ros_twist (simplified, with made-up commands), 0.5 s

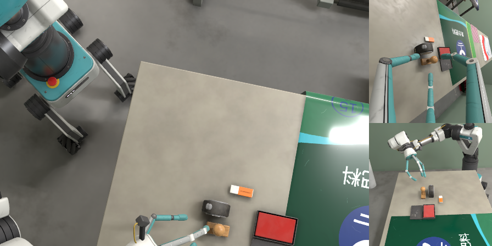R 794 -42 114, 29 69 -67, 94 -9 32, 67, tips 0 -41 199, 34 20 199, -34 20 199. Camera 729 -25 1292, -12 13 -98, 69 72 1

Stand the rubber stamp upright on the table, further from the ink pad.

twist: {linear: {x: 0.037, y: 0.011, z: -0.010}, angular: {x: -0.05, y: -0.07, z: 0.09}}
gripper: {position: 0.016}
thumb: {thumb_x: 0.000, thumb_y: 0.048, thumb_z: -0.010}
index: {index_x: -0.052, index_y: -0.030, index_z: -0.014}
middle: {middle_x: 0.052, middle_y: -0.030, middle_z: -0.014}
